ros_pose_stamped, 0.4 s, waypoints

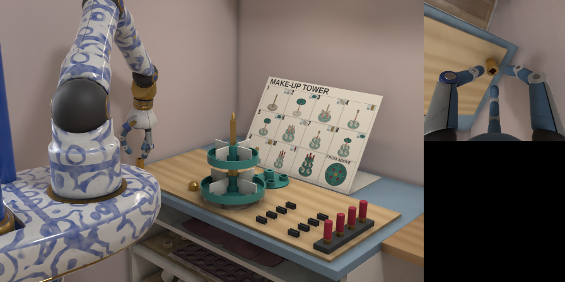R 432 438 79, -1 20 -98, -1 98 20, 42, tips 0 -29 146, 25 15 146, -25 15 147. Camera -367 -973 626, 58 76 -31, 79 -61 0
pose: {position: {x: 0.4318, y: 0.4383, z: 0.0787}, orientation: {x: 0.004, y: -0.995, z: -0.103, w: 0.005}}
gripper: {position: 0.0423}
thumb: {thumb_x: 0.0000, thumb_y: -0.0292, thumb_z: 0.1464}
index: {index_x: 0.0252, index_y: 0.0149, index_z: 0.1465}
middle: {middle_x: -0.0251, middle_y: 0.0145, middle_z: 0.1466}

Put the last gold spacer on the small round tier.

pose: {position: {x: 0.4336, y: 0.4400, z: 0.0460}, orientation: {x: 0.001, y: -0.994, z: -0.106, w: -0.001}}
gripper: {position: 0.0424}
thumb: {thumb_x: 0.0000, thumb_y: -0.0291, thumb_z: 0.1462}
index: {index_x: 0.0248, index_y: 0.0147, index_z: 0.1466}
middle: {middle_x: -0.0252, middle_y: 0.0145, middle_z: 0.1466}
